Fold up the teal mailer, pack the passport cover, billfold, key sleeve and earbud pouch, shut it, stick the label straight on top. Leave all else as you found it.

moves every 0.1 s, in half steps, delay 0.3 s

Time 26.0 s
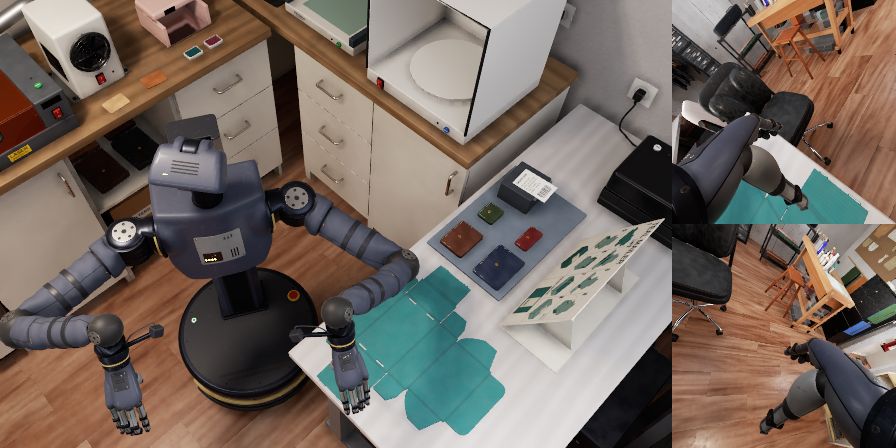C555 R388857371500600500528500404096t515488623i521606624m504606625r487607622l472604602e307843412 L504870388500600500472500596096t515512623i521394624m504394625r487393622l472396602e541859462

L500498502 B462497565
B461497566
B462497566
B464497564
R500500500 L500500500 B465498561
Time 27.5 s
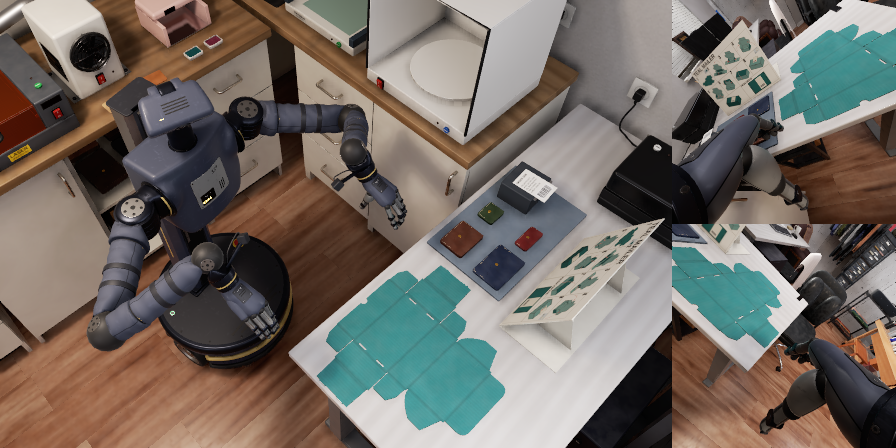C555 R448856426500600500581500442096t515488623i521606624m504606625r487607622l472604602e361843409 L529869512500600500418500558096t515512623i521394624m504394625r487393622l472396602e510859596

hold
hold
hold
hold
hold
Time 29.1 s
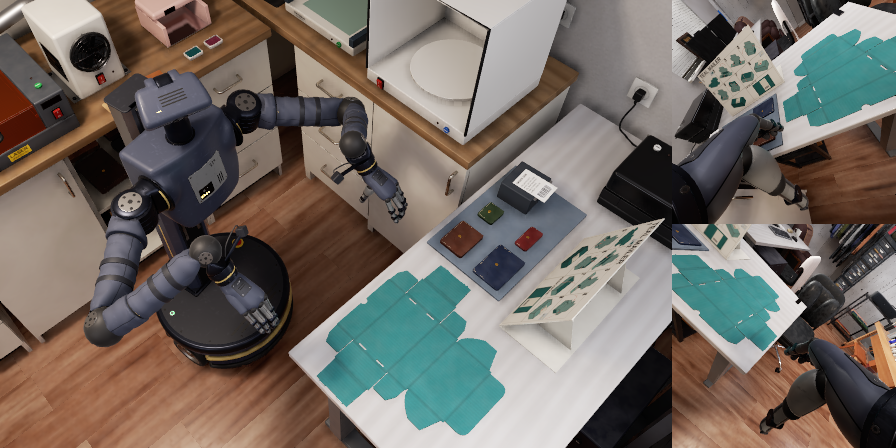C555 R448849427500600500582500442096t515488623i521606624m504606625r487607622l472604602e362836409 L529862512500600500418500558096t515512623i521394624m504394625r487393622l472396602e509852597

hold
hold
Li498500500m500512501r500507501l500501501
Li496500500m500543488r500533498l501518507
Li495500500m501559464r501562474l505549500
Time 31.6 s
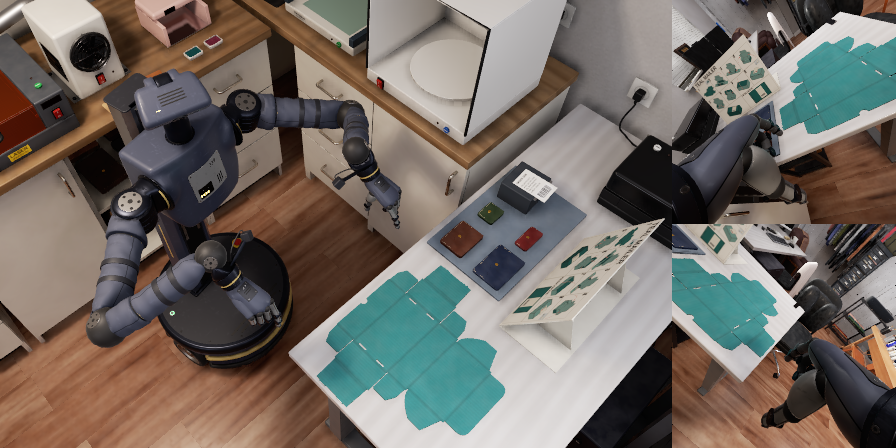C555 R454853423505600497582494443056t515496624i515592625m506544574r490540566l479539560e363838409 L532866504503600496423505564059t515504624i516404625m506456574r490460566l478461560e509854595

R572540461488496479500t500505500i500497500 L532546417485528489500t500492500i500507500
R572542459488496479500t500499500i500499500e520524504 L532546417485526489500t501482499i501517499m500500497r500500497l501499498
R572542459488496481500t500507500i500491500m500500499r500500499l500500499e526528506 L532546417485526489500t500498500i500503500m500501500r499500500l501500500
R572542461488496481500t500501500i500499500m501500500r499500500l500499500e531536509 L532546417485528489500t499505500i499494500m500500501r500500501
R570542460488496479500t500507500i500493500l500500499e529532509 L532546419483528488500t499510500
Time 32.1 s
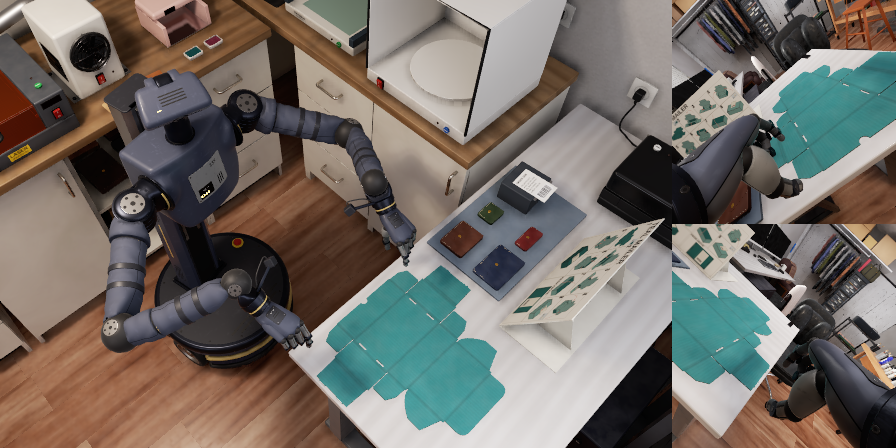C555 R475864412522597488582474448036t515511624i515581625m506544574r490540566l479539560e368846410 L541879480509598482444520580041t515492625i516416625m506456574r490460566l478461559e508862584

R570544458488496479500t500499500i500504500m500500501r500500501l500500501 L532546419483528488500l500500501
R570542458488496479500 L526536434487522491500
R572544459488498481500 L513518467
R570542460488498481500 L503504492496502498500
R570540462488496479500 L500498502
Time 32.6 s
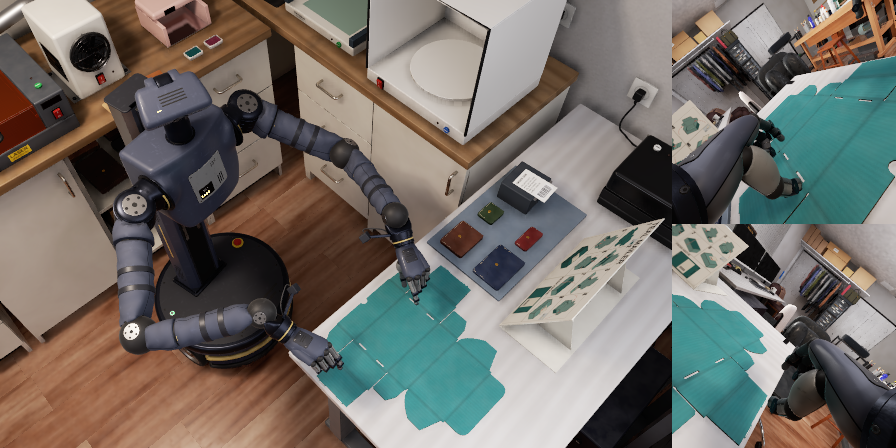C555 R495876400539589479578455455031t515515624i515577625m506544574r490540566l478539560e376854412 L550891457511594467469535588043t515493625i515413625m506456575r490460566l479461559e504867568

R570542460488496479500
R570544458488496479500
R557536467492498483500
R528520485
hold
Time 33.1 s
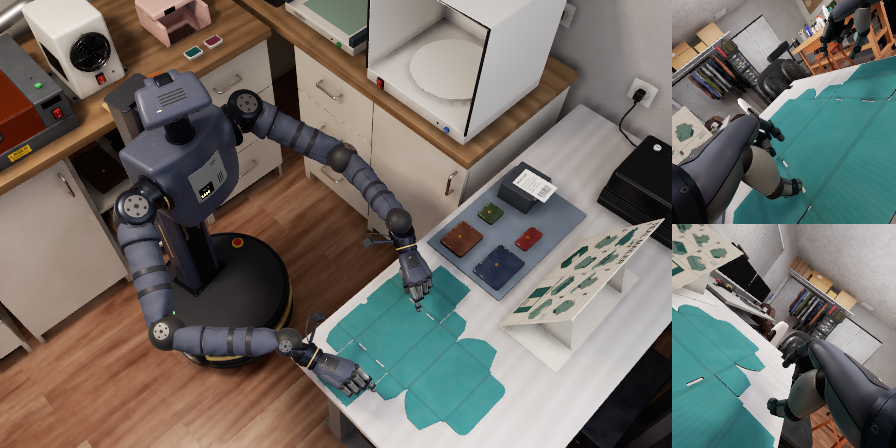C555 R515887389555578472569438464034t515513624i515580625m506544575r490540566l478539560e390865419 L551892455512593464471538588043t515493624i515413625m506456575r490460566l479461560e503867564

R498498500498500498500
hold
hold
R502514500 L502514500
R500530500 L502526500
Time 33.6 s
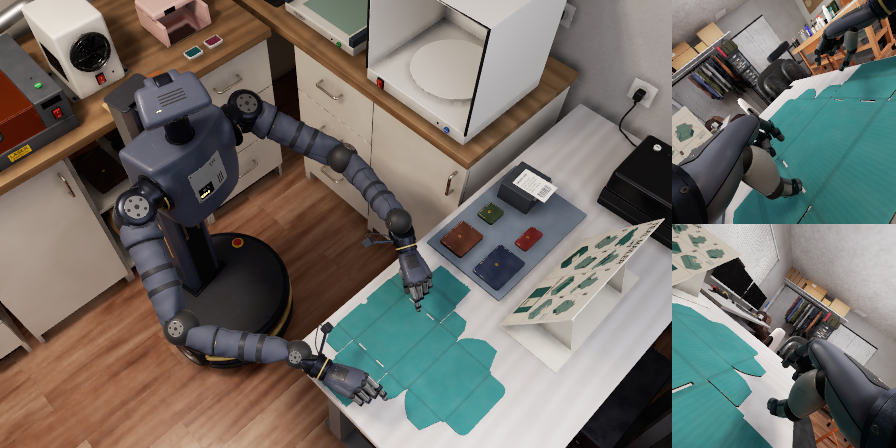C555 R521891386560574470566433466034t515513624i515580625m506544575r490540567l478539560e398870424 L551892455512593464471538588043t515493624i515413625m506456575r490460566l479461560e503867564

R498534502 L502530500
R496528504 L502524500
R489516509 L500514502
R480508518
R464504525500502502500t500496500e455514490
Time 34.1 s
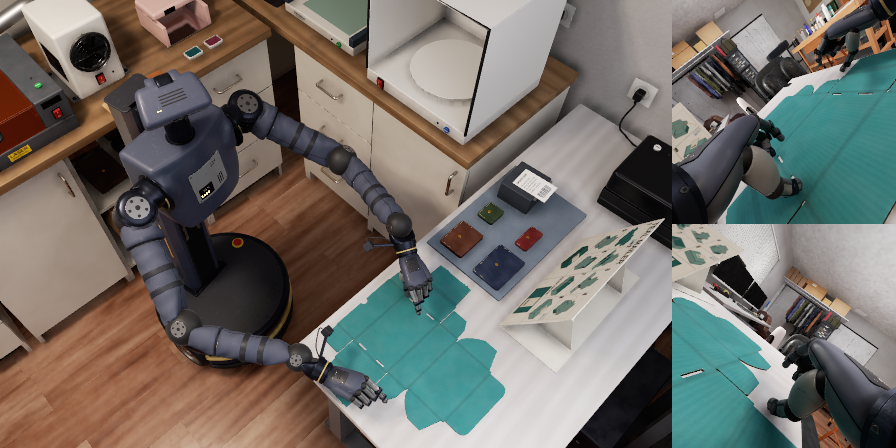C555 R521897386560574470566433466034t515513624i515580625m506544575r490540567l478539560e398874426 L551897455512593464471538588043t515493624i515413625m506456575r490460566l479461560e502869563

R447504531500504502500t500495500e439518486 Lt501502500
R440504537t500494500
R440504539500502500500 Lt500502500
R442504541500504500500t500493501 Lt500503500
R444504545502504500500t500493501 Lt500502500
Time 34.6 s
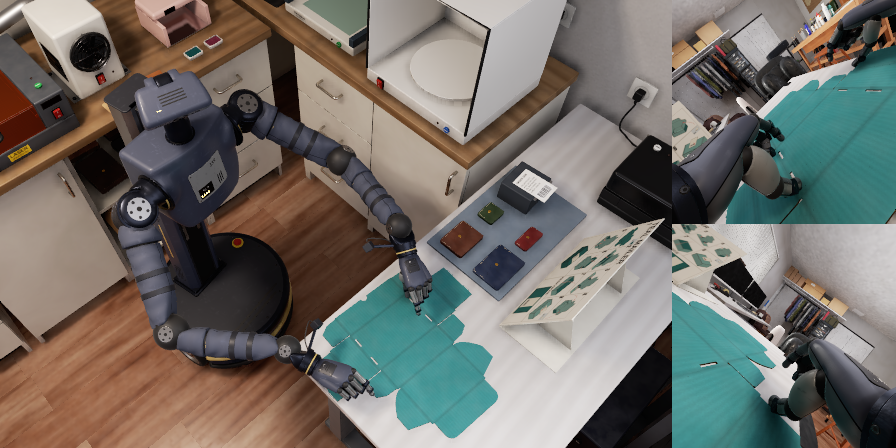C555 R512897392559574468566433465030t515517624i515580625m506544575r490540567l478539560e389878425 L551898455512593464471538588042t515492624i515413625m506456575r490460566l479461560e502869563

R445504549502504502500t500492501 Lt500502500
R447506551500504502500e451512503
R451506554t501492500e455512504
R455506556500504500500t501491500e461514508
R456506558502504500500
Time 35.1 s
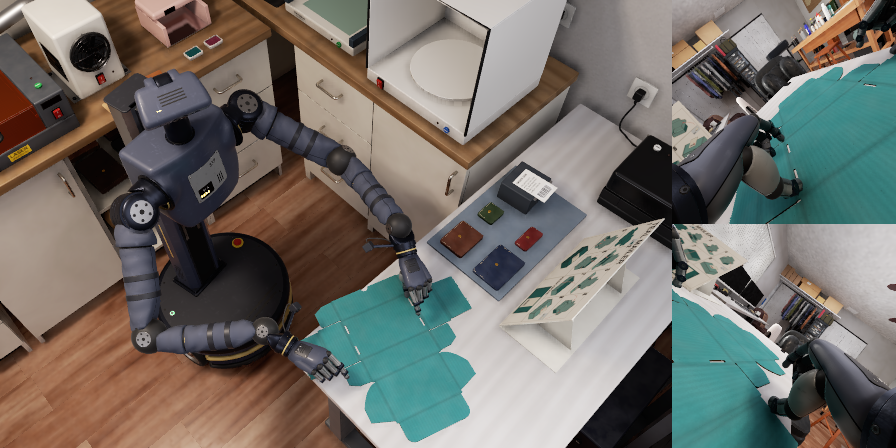C555 R496897404558574466564433463031t515516625i515580625m506544575r490540567l478539560e373884425 L551898455511593464471538588043t515493624i515413625m506456575r490460566l479461560e502869563

R460506561502504502500t501490500
R462506563
R466508565500504502500
R470508565t501491500
R473510570502504502500e494522520 Lt499500500
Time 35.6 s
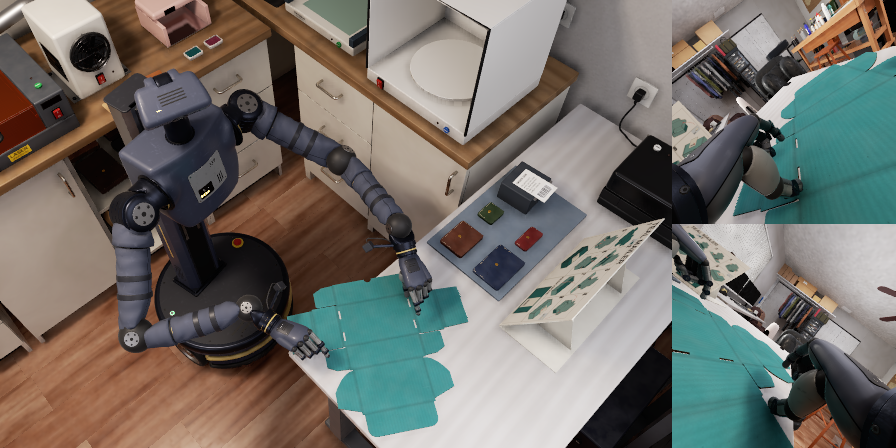C555 R484897419557574464563433461033t515514624i515580625m506544575r490540567l478539560e363888427 L551898455512593464471538588044t515494624i515413625m506456575r490460566l479461560e502869563

R475512570
R479510570500504500500
R483506569500504500500t501499500
R488502565t501501500
R492500539500502500500t500504500
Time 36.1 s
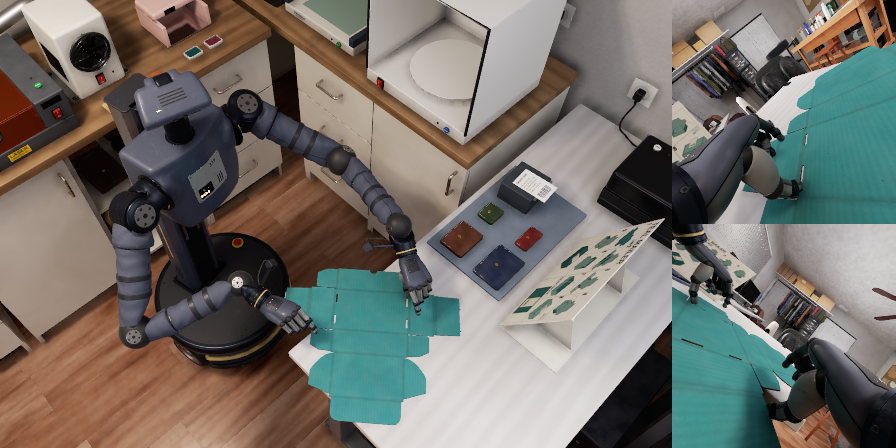C555 R476898438556574463562433459040t515507624i515581625m506544575r490540567l478539560e360894433 L551898455511593464471537588044t515494624i515413625m506456575r490460566l479461560e502869563

R497500514t500506500
Rt499506500
Lt501500500
R502502496 L498500498500502500500
R506512480498496498500 L486486495500514500500
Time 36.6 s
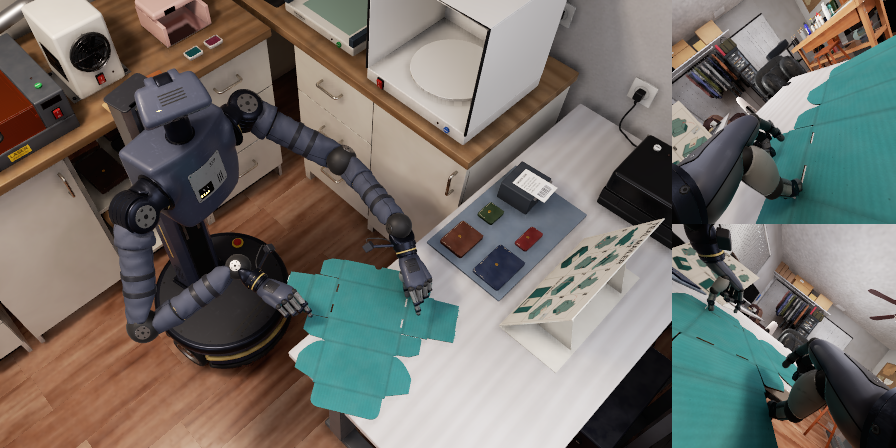C555 R473899449555574461561433457037t515510624i515581625m506544575r490540567l478539560e362900440 L551898455512593464471537588044t515493624i515413625m506456575r490460566l479461560e502869563

R512520463496492496500 L469470489498524500500
R527524464e501488486 L446472479498528500500
R542520476498498498500e526500496 L430486471500530500500
R533512489e524504502 L427494469500530500500t499500500
R512504497e508502501 L430498471500528500500
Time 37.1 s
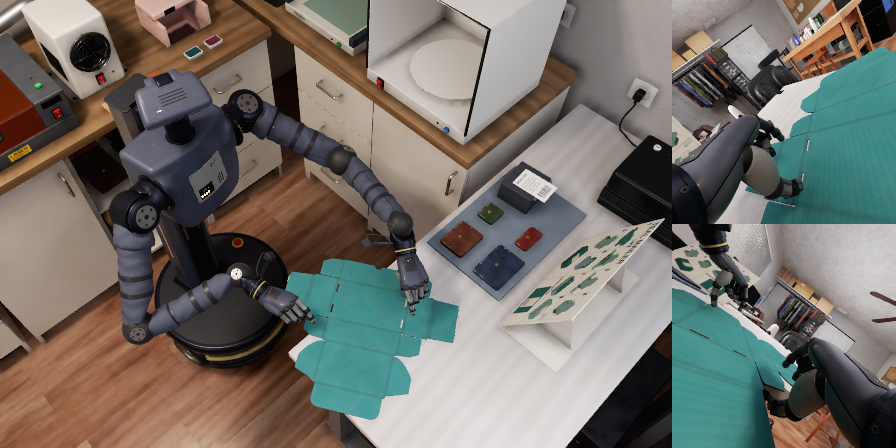C555 R475902443557573462561431461034t515513624i515581625m506544575r490540567l478539560e360899438 L546894453507593463482538591043t515493624i515413625m506456575r490460566l479461560e502868562

Re502500500 L448508481500518500500
L473520491500508500500
L488528497
R502496500 L496528500
R508474499 L498516502
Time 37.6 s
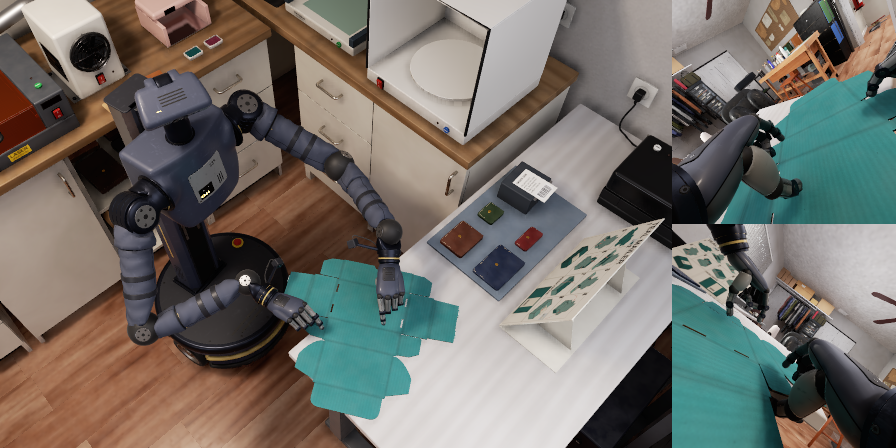C555 R481904441558572462560431461034t515513624i515581625m506544575r490540567l478539560e364899437 L529894446500593462503538593043t515493624i515413625m506456575r490460566l479461560e500869558

R516452496
R527444494 Lt501501500
R533446491
R543454488t501502500e551482489 Lt502502500
R551470487e553484493
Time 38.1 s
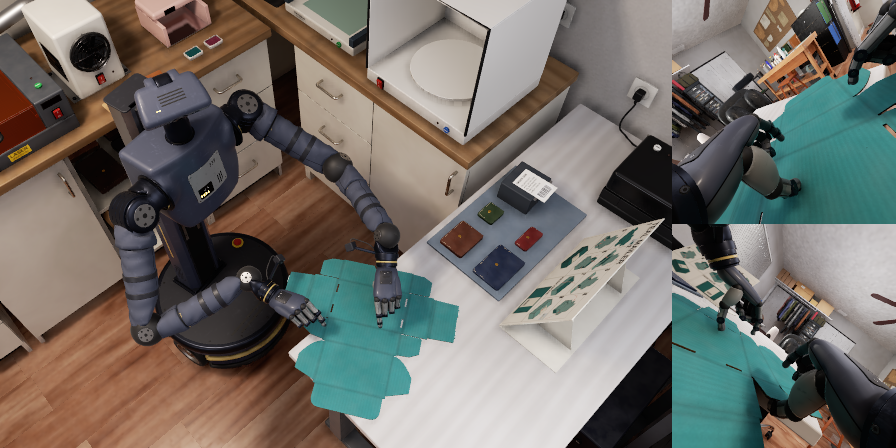C555 R483897441558572462561431461035t514512624i515581625m506544575r490540566l478539560e367898436 L528898446499593462504538593042t514492624i515413625m506456575r490460566l479461560e499872558

R558490485t502503500e550492503 Lt502503500
R558508485e543498510 L500506500t503503500
R549524489t502504500e533502513
R537532491 Lt503504501
R521522494
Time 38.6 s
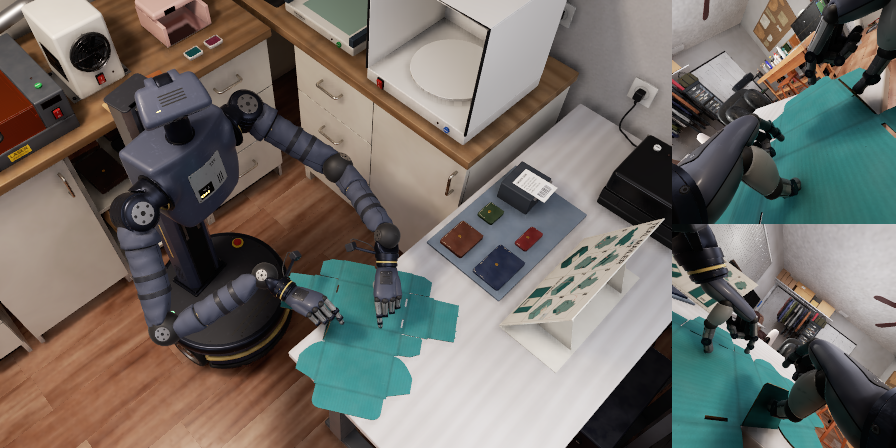C555 R496889437558572462561431461035t514512624i515581625m506544575r490540567l478539560e380894435 L528898446499593463504537593042t514492624i515413625m506456575r490460566l479461560e499872558

R504504498t501501500
R488476501t501500500 Lt503505500
R476452504t501499500
R469436505t500498500
R467434505e496478478 Lt504505499
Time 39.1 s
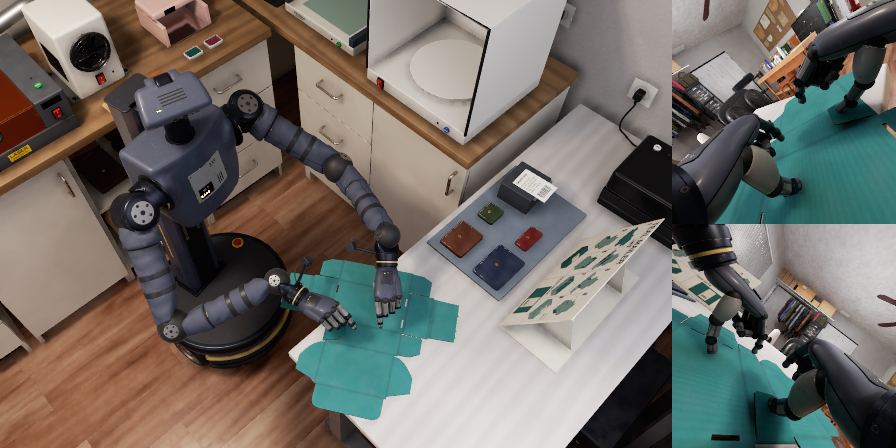C555 R502893436558572462561431461031t516516624i515580625m506544575r490540567l478539560e385895437 L528898446499593462504538593042t514492625i515413625m506456575r490460566l479461560e499872558

R480458502t499499500e498482482
R494486499t499499500 Lt504506499
hold
hold
R500500500
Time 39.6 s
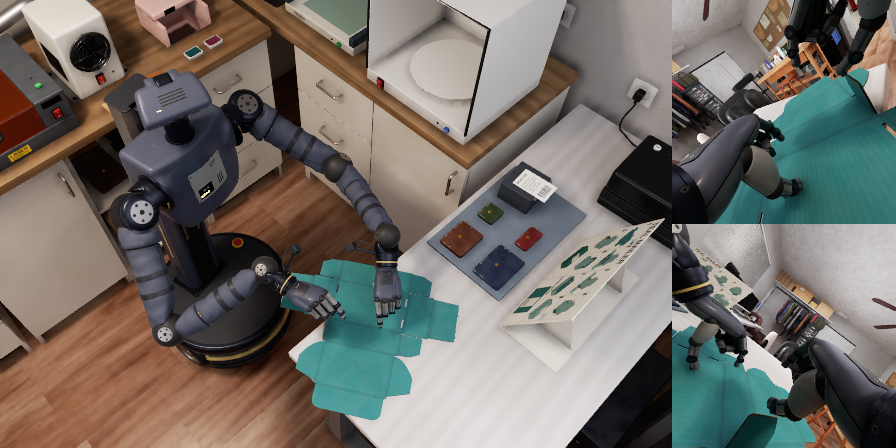C555 R496879437558572462560430461033t516514624i515581625m506544575r490540567l478539560e384891433 L528898446499593462504538593043t515493624i515413625m506456575r490460566l479461560e499872558

hold
Lt502505500
R494502499500498500500t500504500i500496500 L498502502t502509500i500496500
R466510501500486498500t500511500i500489500 L494482501t502519499i500488500
R436520502500472496500t500509499i500491499m500500499r500500499l501500499 L490464503502498502500t501520498i500488500e511482511
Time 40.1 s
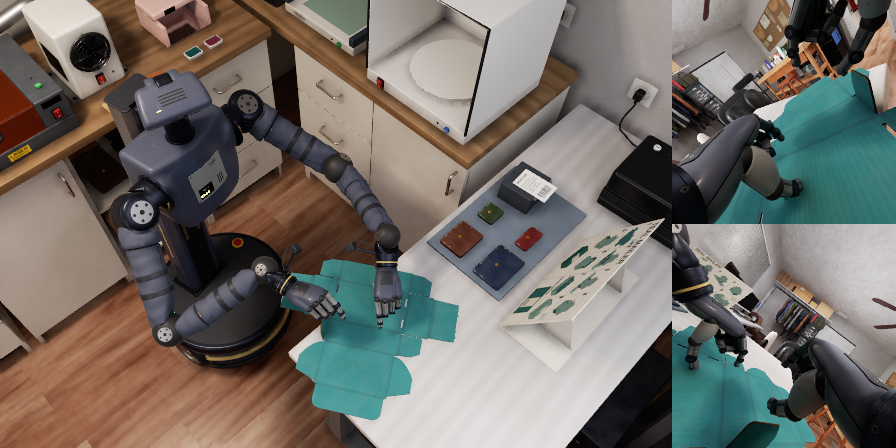C555 R496879437558572462561431461033t515514624i515581625m506544575r490540567l478539560e384891433 L528898446499593462504538593043t516493624i515413625m506456575r490460566l479461560e499872558

R421524503500464496500t500501500i500498500m500500499 L477468506506486503500t499509499
R419526504500462496500t500503500i500497500m501500500 L469488507510474505500t498498501
R423526507500462496500t501510498i501489498m500500499r500500499l500500499 L467502509511468507500t498494502
R425528507502464496500t500502500i500498500m500500501r500500501l500500501 L469504509511468507500
R427532507502464496500t500507499i500494499m499500500r499500500l499500500 L467504509511468507500
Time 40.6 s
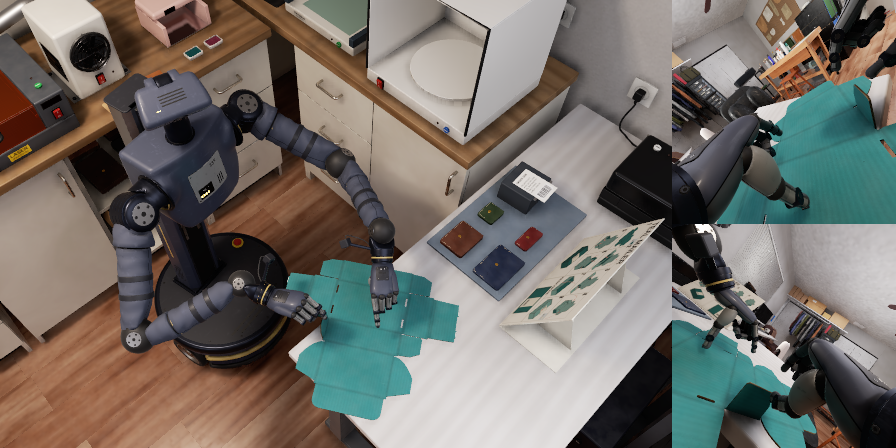C555 R482883438567570475566429475022t515521624i516573625m506544574r490540566l479539559e365887427 L524893447500594466497534594068t517512623i515401625m506456575r490460566l479461560e501869560

R431536510500464496500t501516496i502485496m500500498r500500498l500500498 L465504511511468507500
R433538512500464496500t500503500i500497500m500500499r500500499l500500499 L467504511512468505500
R434540514500462498500t499494501i499506501m500500501r500500501l501500501 L467504513514468505500
R438542514500462498500 L467502513513468507500
R442544515500464496500 L467502513511468507500
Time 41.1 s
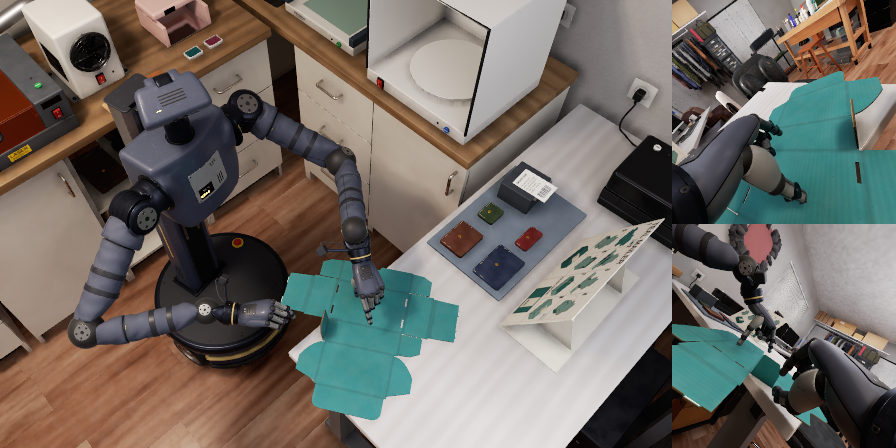C555 R462892441574568500568426498001t516535622i517558623m506544573r490540565l478539558e334874425 L515894450503597476466523591063t515506625i515401625m506456575r490460566l479461560e501870563

R458550516500464496500 L466504515511468507500e494498479
R476558520500464496500e511528509 L466504517513470507500
R494564522500464496500e532540505 L466504517514470505500
R506562523500466498500e546544502 L466504517514468505500
R522544526500476498500e546538500 L466504519514468505500
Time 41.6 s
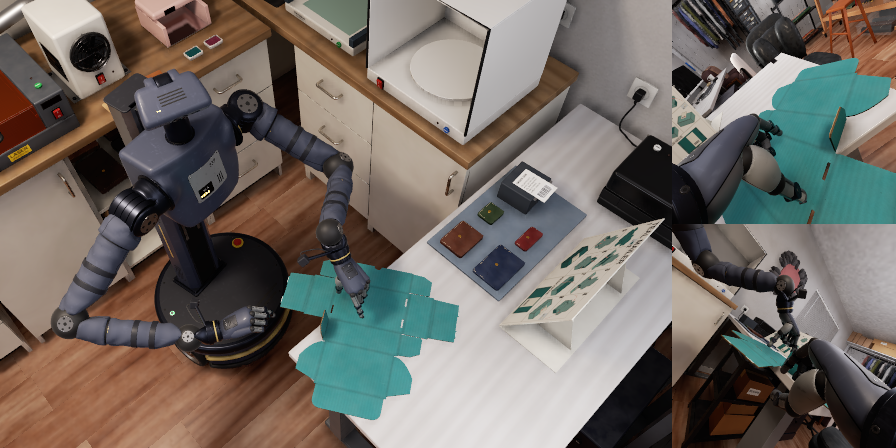C555 R447904446571566525562425521016t515525624i516569625m506544574r490540566l479539560e322874431 L506895455502599488439511578063t515506625i515401625m506456575r490460566l479461560e499871558

R533522529500488500500 L466506519511470507500
R539506530 L472510515510476505500
R540502528 L481518510508484503500
R525500516 L489526505
R508494505500502498500 L498530502
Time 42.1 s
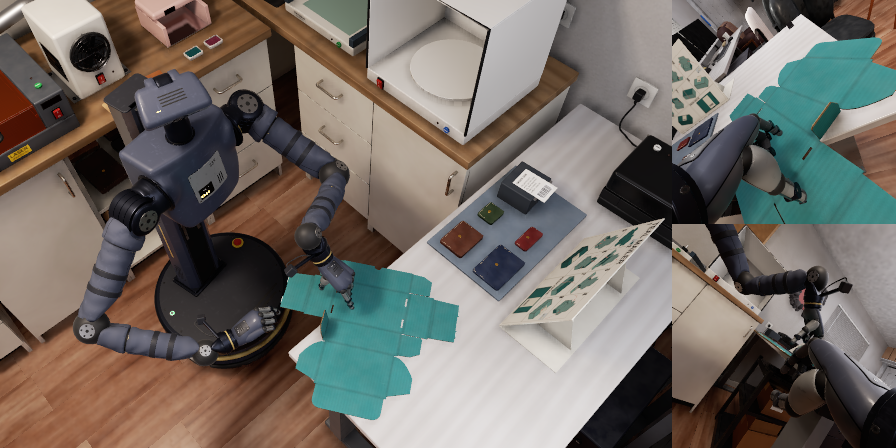C555 R452916454565564540555423534016t515525624i515569625m506544574r490540566l479539560e333884432 L497896460498600499418499558063t515506625i515401625m506456575r490460566l479461560e496872551

R496474500505506490500 L500520502
R494452499507508487500
R502440500505508494500 L500502500
R516436501500510502500 Lt500497501i500504501m500500499r500500499
R530440501495512508500i499501501 Lt500492502i500509502m500500497r500500498l500499498
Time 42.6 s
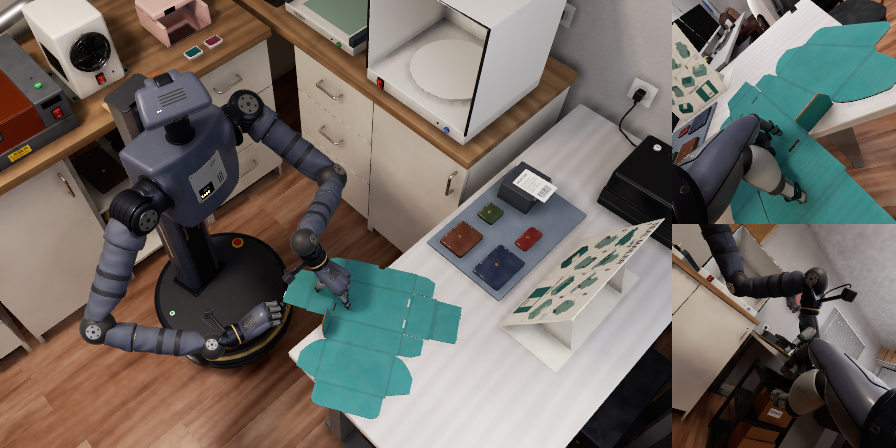C555 R456912457569560540552420530016t515525624i515569625m506544574r490540566l479539560e336887433 L495902461498600501416497554063t515506625i515400625m506456575r490460566l479461560e494874550

R538450498495512510500i499503501 Lt501487502i501514502r500500497l501500497
R526470496 Lt502483502i501517502m500500497r500500497
R508494499500502502500i499505501 Lt502482502i501517502m500500497r500500497l501500497
R488524503i499506501 Lt502487501i501511501m500500497r500500497
R475546506i499506501 Lt501497500i500503500m500500497r500500497l500500498
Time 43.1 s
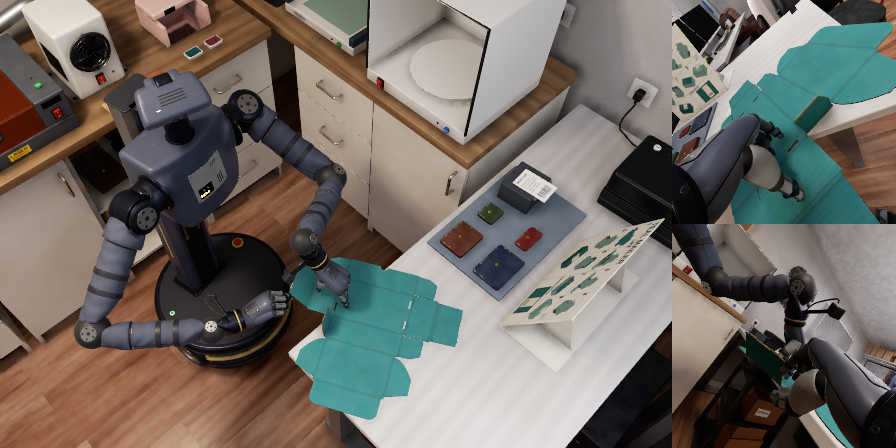C555 R462897456570564532558423526015t515525624i515566625m506544574r490540566l479539560e337878426 L495901461498600502416497554054t513501626i515408627m506456572r490460564l479461558e494874550

R471556507i499505501 Lt500504499i500497499m500500497r500500497l500500498
R473554508 L498508502502500502500t500508499i500495499m500500497l500500498
R484534504 Lt500508499i500493499m500500497r499499497l500499498
Ri500499499 Lt500513498i500486498m500500506r500500504l500500503
Ri500497499 Li500484497m500500506
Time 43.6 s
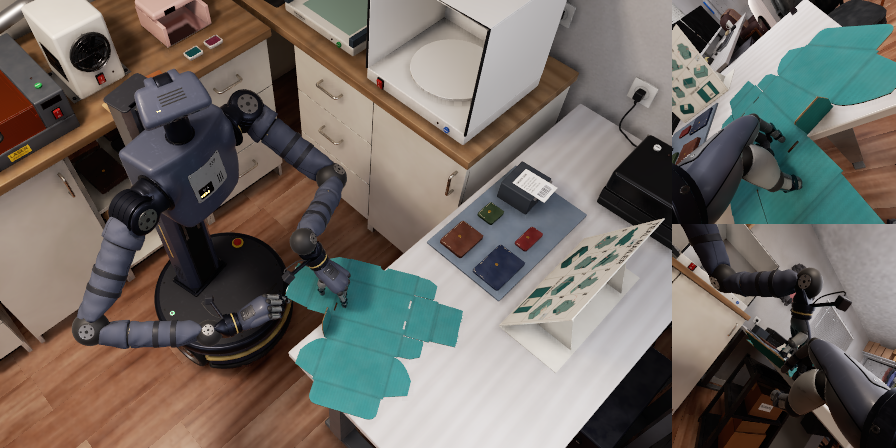C555 R457907457570564532558423526018t515525624i515571626m506544574r490540566l479539560e333881430 L495901461498600501416498554041t515491627i515415627m506456567r491460560l479461554e494874550

Li501485497m500500506
Ri500499500 Li501491497m500500504l500500502
Lr499500502l500500502
L504488500t501492500i500510501r499500503l500500503
L506464499t501488500i500517502
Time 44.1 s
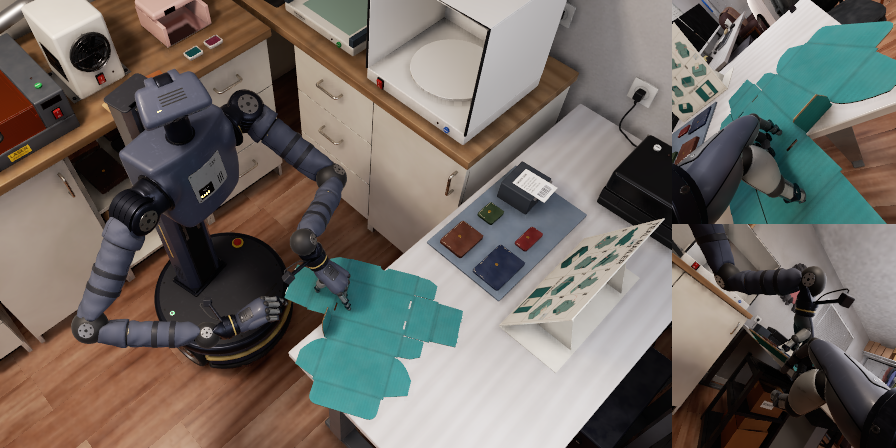C555 R456909458570564532558423526017t515525624i515570625m506544574r490540566l479539560e332883432 L494902461497600502416497554063t514505625i515398625m506456572r491460563l479461557e494875550

L515458493496508498500t500489500i499512502
L527476487492522495500t500497499i500507500
R500500500 L538490481488532495500t500497500i500504500
L540496480486534495500t501486500i501516500m500500498r500500498l501500498
L538496481485534493500t500495500i500503500m500500499r501500500l501500500
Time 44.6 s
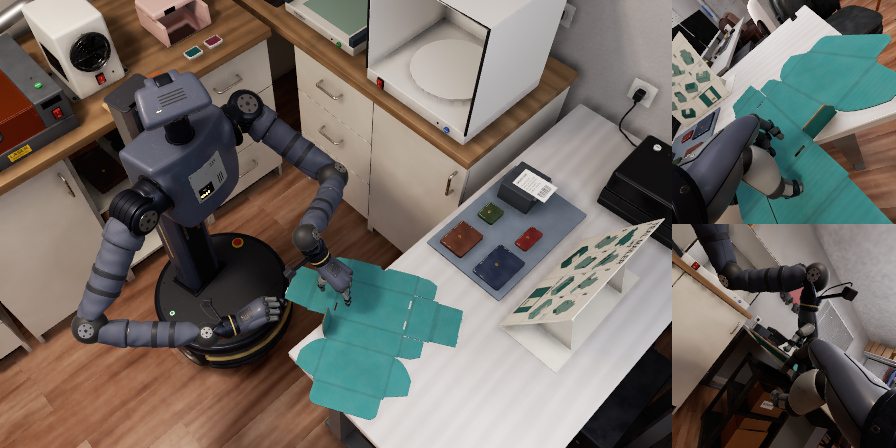C555 R456909458570564532558423526017t515525624i515570626m506544574r490540566l479539560e332883432 L497896460499600500418499558046t515494625i515410626m506456574r490460566l478461560e495872549

L536496483485534493500t500502500i500498500m500500501
L538496483487534493500m500500501r500500501l500500501e515492530
L538496483487534493500
L536496485485534493500
L536496485484536495500
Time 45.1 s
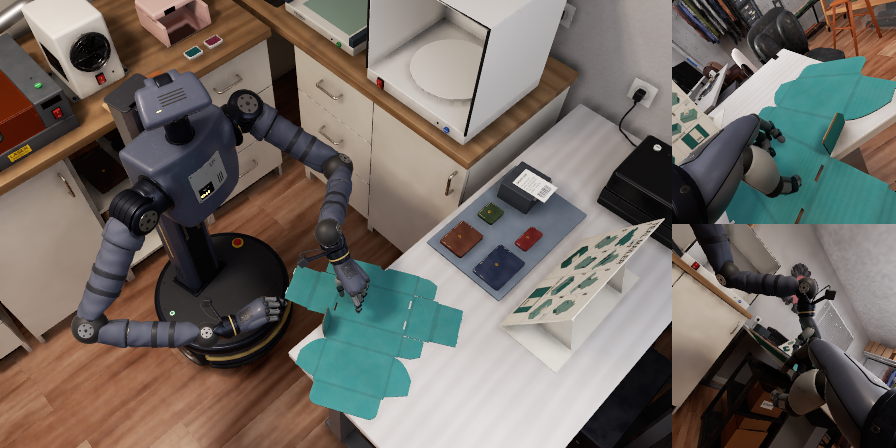C555 R456909458570564532558423526017t515525624i515570626m506544574r490540566l479539560e332883432 L508894454503599488441511580039t515490625i515415626m506456574r491460566l479461560e499871557

L535496487486536495500
L535496487487534493500
L535498487487534493500
L537496489487534493500
L535500491486532495500
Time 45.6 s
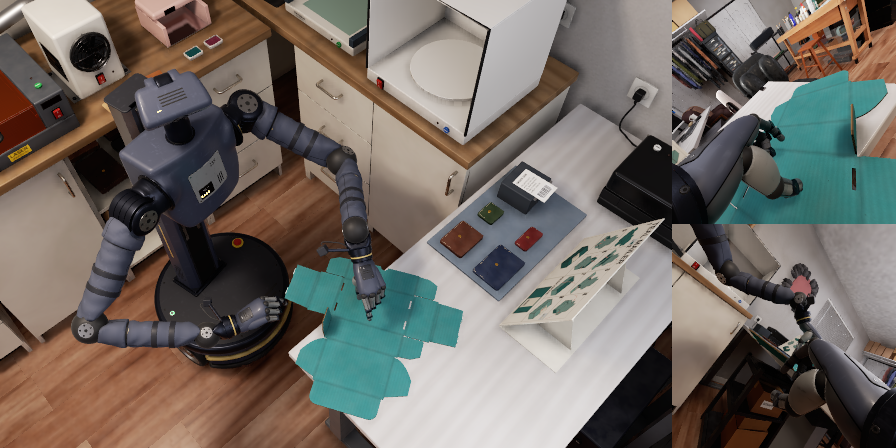C555 R456909458570564532558423526017t515525624i515570626m506544574r490540566l479539560e332883432 L518893450503597475472525593043t515493625i515413626m506456574r490460566l479461560e502869562

L529506491488528495500
L521520494492518495500
L512532497496508498500
L506532499
hold
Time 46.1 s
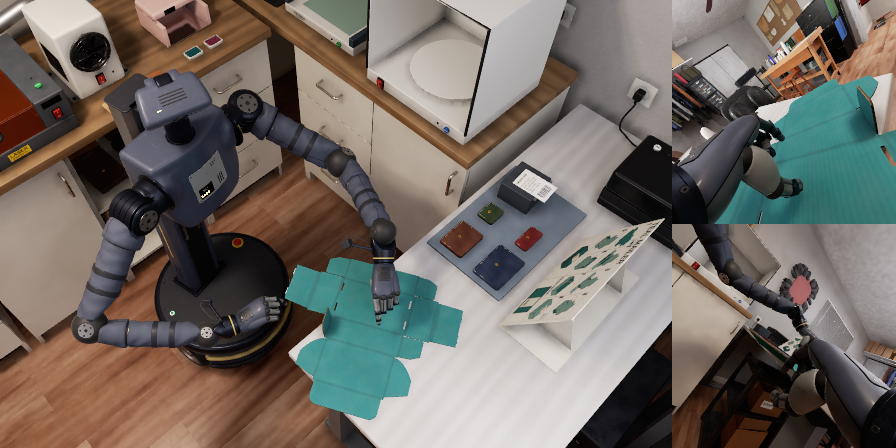C555 R456909458570564532558423526017t515525624i515570626m506544574r490540566l479539560e332883432 L527894446499593463500537593043t515493625i515413626m506456574r490460566l479461560e502868560

Lt499500500
L500508500
hold
R509494509500502498500
R524484524503504494500 Lt498501500
R532464525503508494500
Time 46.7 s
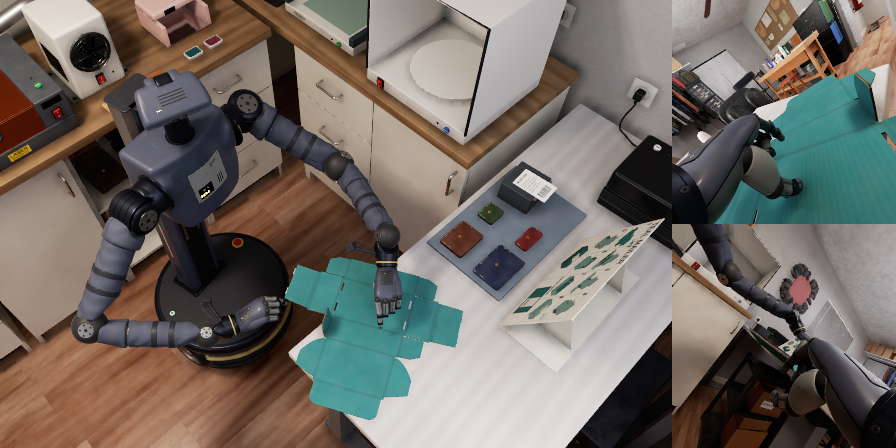C555 R455909458570564532558423526017t515525624i515570626m506544574r490540566l479539560e332883432 L528898446499593463502537593043t516493624i515413626m506456574r490460566l479461560e500870558

R531438515500512500500
R528430505497516508500 Lt500502500
R532434503497518510500
R536442501497520510500
R540448502497522510500e559438453 Lt501502500
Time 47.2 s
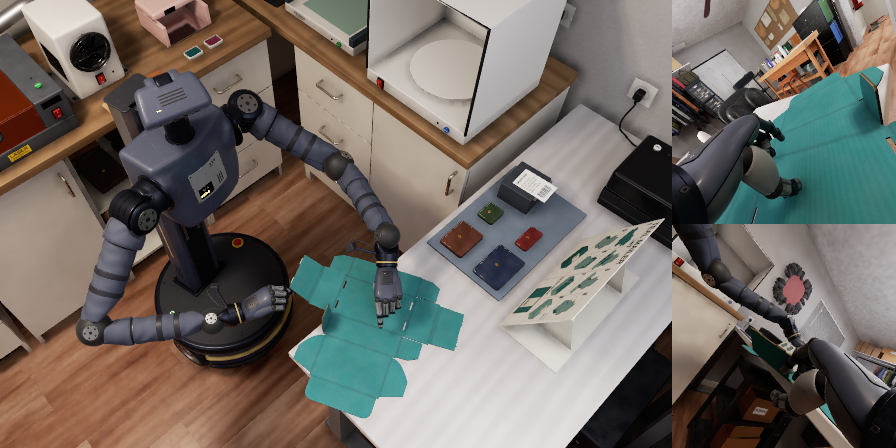C555 R462899462573563527559422521017t515525624i515569625m506544574r490540566l479539560e335883430 L528898446499593463502537593042t514492624i515413626m506456574r490460566l479461560e500870558

R544454500497524512500e565456466
R552460503499526516500i500501500
R566466502498528518500
R574474501498530520500 Lt502503500
R578482501500530524500
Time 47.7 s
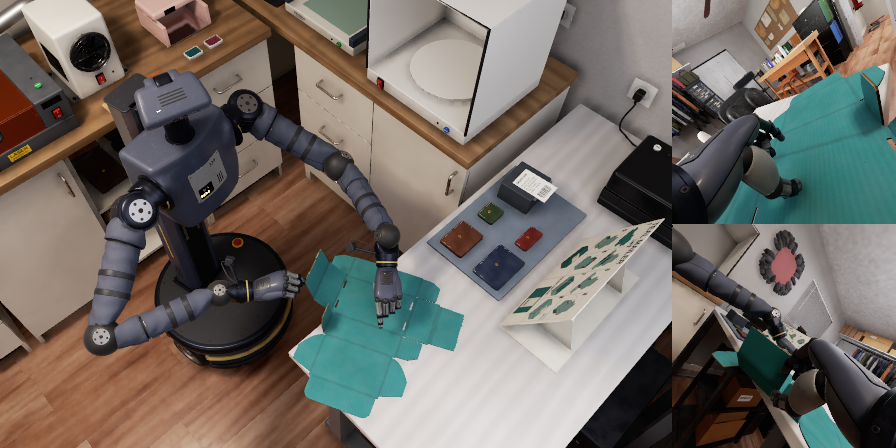C555 R473885462570571510570429510017t515525624i515569625m506544574r490540566l479539560e350865416 L528898446499593463503537593043t514493624i515413626m506456574r490460566l479461560e500870558

R576490501502528526500
R572498499501524528500i500502500 Lt502503500
R569508496503522530500e602472522
R563514496505518533500
R555518497507514533500
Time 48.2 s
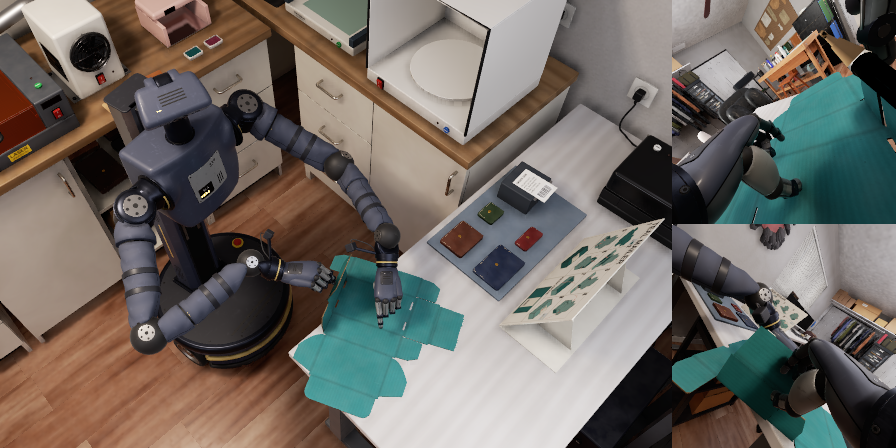C555 R492880462553584494584447489016t515525624i515569625m506544574r490540566l479539560e381861415 L528898446499593463503537593043t514493624i515413626m506456574r490460566l479461560e500870558

R547522496509510533500i499501500 Lt503503500
R539528494509508535500
R535532495509508535500
R526534496507506529500
R512520497505502514500i499505502
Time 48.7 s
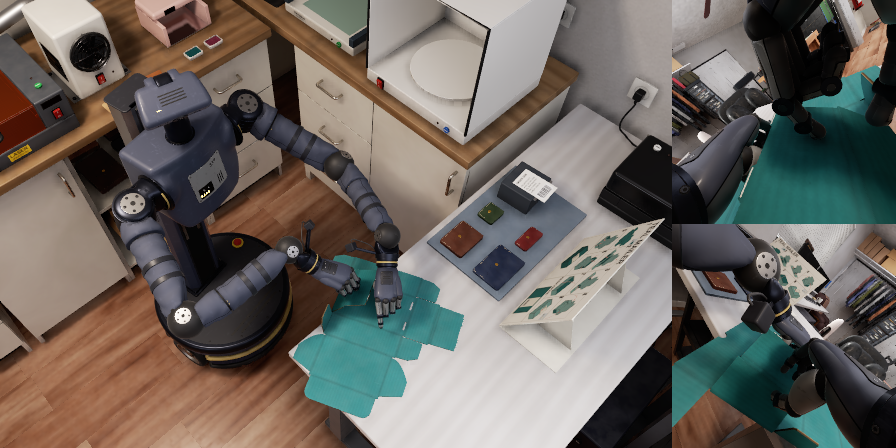C555 R506885461523597494594476474017t515525624i515569625m506544574r490540566l479539560e405854422 L528898446499593463502537593043t515493624i515413626m506456574r490460566l479461560e500870558

R492510499500500500500i498511503
R463494507495498486500i498513503
R443480511494498477500i498513502e445504465
R434468514492498475500i499508501 Lt501503500
R429466511492494477500
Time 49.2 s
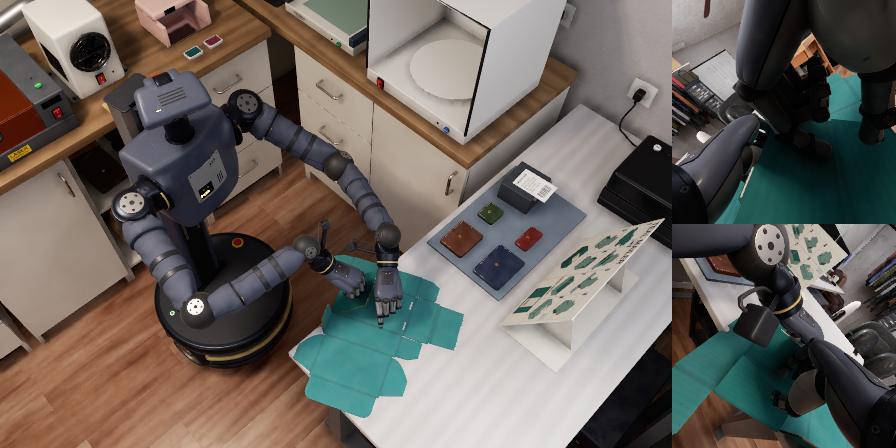C555 R508888461510599497595490471015t515525624i515565625m506544574r490540566l479539560e412852426 L528898446498593463503537593043t515493624i515413626m506456574r490460566l479461560e500870558

R423470503496490482500i500501500 Lt502503500
R417474490497488488500i500497499
R407480481499486494500i501495499
R413482466500484496500e383478467
R435484442500482496500i500497500e378470474
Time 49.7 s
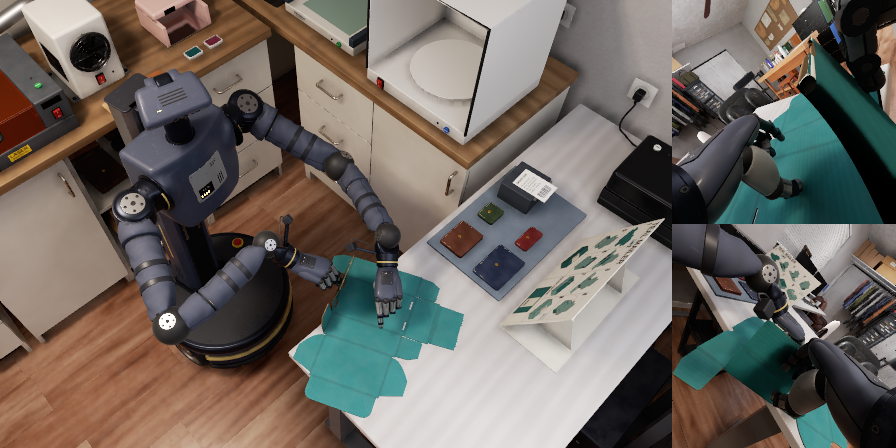C555 R489881463529595493593470478020t515525624i514575626m506544574r490540566l479539560e396853417 L528898446499593463503537593044t515493624i515413626m506456574r490460566l479461560e500870558

R455486421500482498500i500498500
R471488407500482498500 Lt503502500
R484488418500486498500
R494492457
R499498490
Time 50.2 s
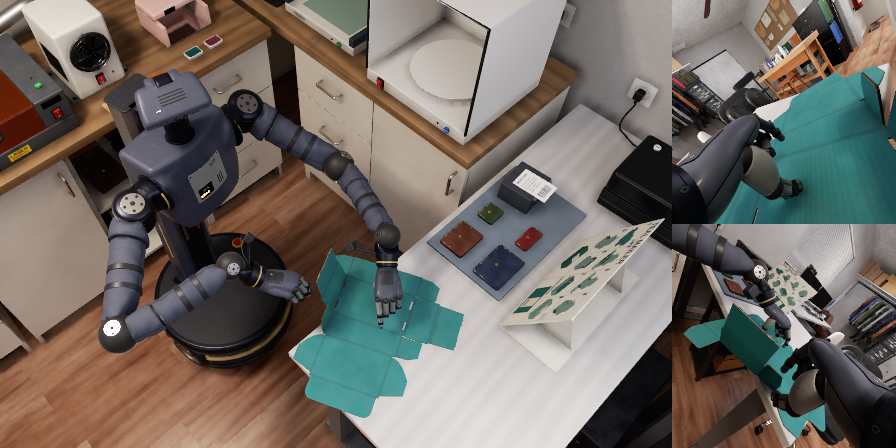C555 R471876449533594497594467492017t515524624i515570626m506544574r490540566l479539560e366847410 L528898446499593463503537593044t515494624i515413626m506456574r490460566l479461560e500870558

hold
hold
R545504496504498500500t500492501i500507500 L503482512494486497500t502502500
R589506492508496503500t500489501i500510500 L505458529490474495500
R607504492508496503500 L505460557488470495500t499499500
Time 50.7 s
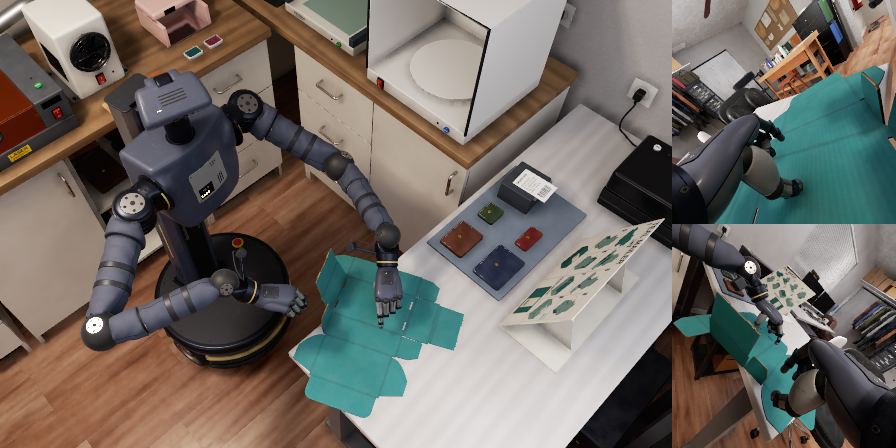C555 R470875440534594498594466496017t515525624i515570626m506544574r490540566l479539560e357845410 L528898446499593463503537593043t516493624i515413626m506456574r490460566l479461560e500870558

R605502492506498503500e598500509 L496478582486472495500t498499500
R601502491506498503500e597496515 L489488597486472495500t498498500
R601504491506496501500i500501500e594498521 L484490603488470497500
R601510495508496501500 L484492601488470497500t499499500
R596514501508498503500 L479494596488472495500
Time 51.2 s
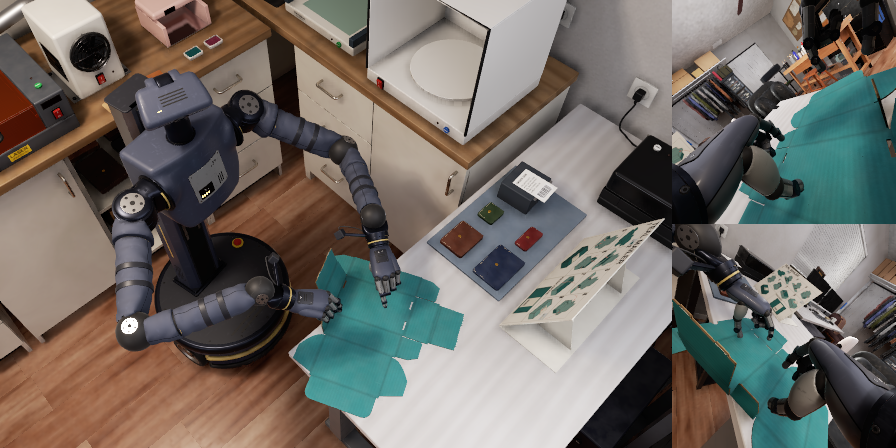C555 R494876438531595506595469497032t515514625i515580626m506544574r490540566l479539560e377846411 L529890460513589455483546587044t516494624i515413626m506456574r490460566l479461560e503873576

R583528520506498503500 L458502578490472495500
R569542541506496501500 L436510560490470495500
R558554550506498501500 L419514545488470495500
R550558549506498501500 L412516538488470495500
R536558540e537524532 L408518536490468495500
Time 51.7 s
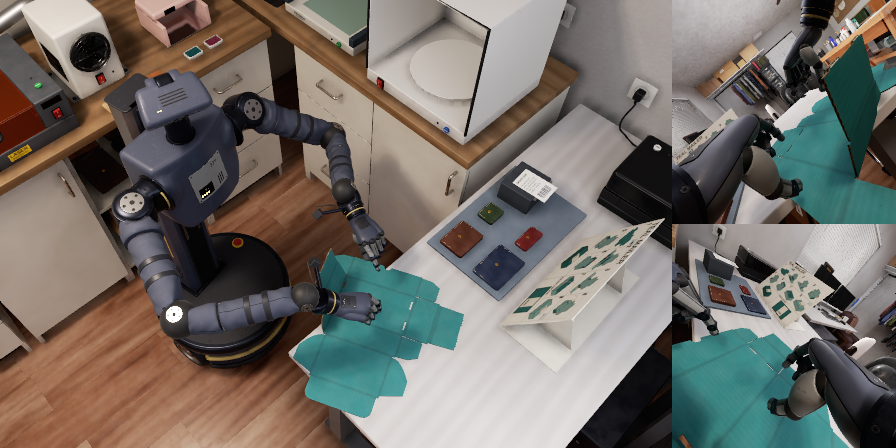C555 R519881441528595513596472499033t515513625i515580626m506544574r490540566l479539560e402847419 L521889485530582452463557574043t515493624i515413626m506456574r490460566l479461560e494885602

R524556524 L413522530490468495500
R511548511 L433540512488468495500
R504536502 L463556490490470495500e398554472
R500520500 L502552478496482496500
L532530475498492498500
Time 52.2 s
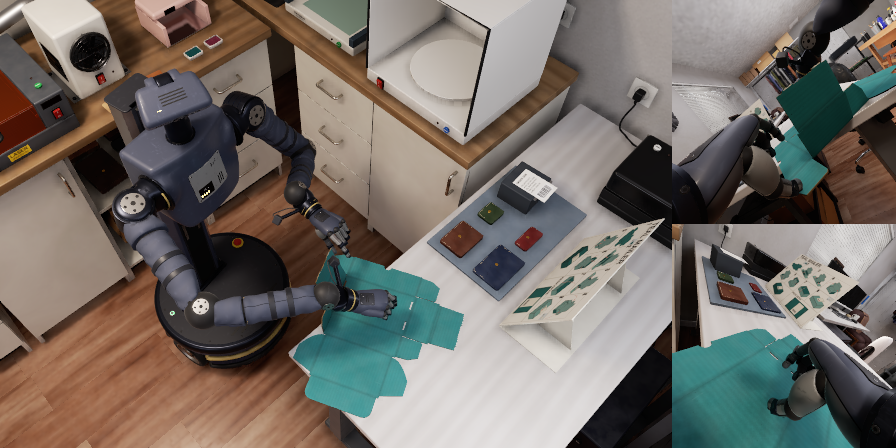C555 R529897452527595517596473499033t515513625i515580626m506544574r490540566l479539560e414855428 L498893495547575453448567553043t515493624i515413626m506456574r490460566l479461560e468906604

Rt500499500 L538494481500498500500
Rt500499499 L529460489
L525444490
L529444489e543486468
Rt500497500 L542456484e547482470
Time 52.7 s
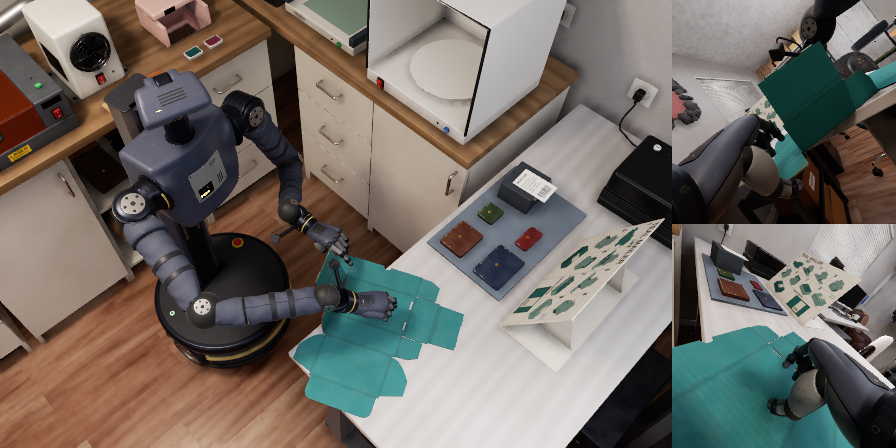C555 R529899452527595517596472499033t515514625i515580626m506544574r490540566l479539560e414857429 L502899490555572457444570545044t515494624i515413626m506456574r490460566l479461560e457913598

L550470481e543482474
L556490479t500497501e532484481
Rt500496501 L556510479e523486488
L548526482t500496501
L538532485t500496500
